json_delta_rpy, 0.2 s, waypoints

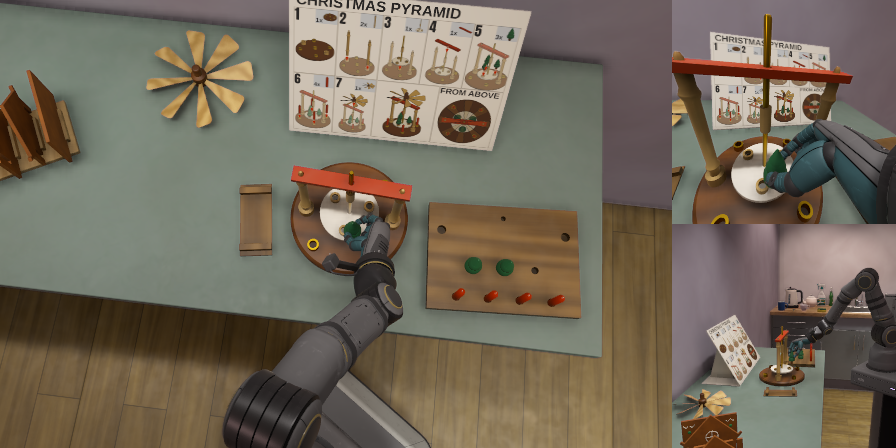R 265 -380 117, 62 1 -78, 2 -100 0, 11, tips 12 23 104, 13 55 105, 5 38 53. Base. Camera 92 -139 1192, 18 -20 -96, -76 -65 -1

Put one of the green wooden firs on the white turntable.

{"arm": {"position": {"x": 18.4, "y": 0.7, "z": -5.7}, "rotation": {"roll": 0.0, "pitch": 0.0, "yaw": 0.4}, "grip": 0.00, "thumb": {"thumb_x": 1.2, "thumb_y": 15.8, "thumb_z": -4.9}, "index": {"index_x": 2.8, "index_y": -15.5, "index_z": -5.1}, "middle": {"middle_x": 0.0, "middle_y": -0.5, "middle_z": 0.7}}, "base": {"forward": -0.1, "left": 0.0, "turn_left": 0.0}}
